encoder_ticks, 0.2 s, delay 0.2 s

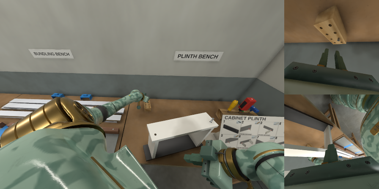R joints 67 27 -76 123 102 -82 10, 295 41 291, -14 56 -82, -97 -24 0, 0. L joints 19 42 -12 69 44 -41 25, 560 524 107, 72 16 -67, -24 97 -2, 22. Torso joints 464. Base. Head 48 39. Camera 88 64 692, 52 58 -63, 74 -67 0
2806,2355,1183,3449,3214,1114,2161,0,2261,2524,1906,2835,2554,1580,2335,22,464,0,0,2048,2595,2493

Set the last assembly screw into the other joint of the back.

2806,2356,1183,3450,3214,1114,2161,0,2297,2507,1871,2723,2570,1663,2249,22,464,0,0,2048,2595,2492
